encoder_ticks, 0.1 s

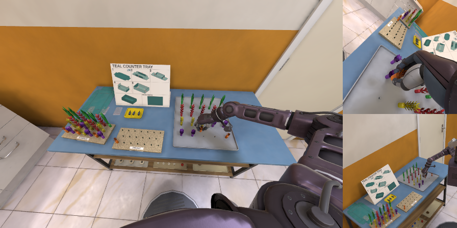R joints 69 72 -95 103 107 -38 -49, 427 -247 111, 0 0 -100, 43 90 0, 9, tips 13 28 104, 20 49 105, 5 50 104, -8 34 50, -18 33 45. Torso joints 731. Base. Head -12 50. Camera 126 -19 647, 63 -13 -77, -20 -98 0
2837,2868,964,3221,3263,1611,1485,9,13,28,104,20,49,105,5,50,104,-8,34,50,-18,33,45,731,0,0,2048,1916,2616

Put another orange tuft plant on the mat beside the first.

2861,2801,949,3282,3120,1632,1692,0,14,36,102,19,44,103,5,47,103,-8,34,49,-17,34,44,731,0,0,2048,1916,2616
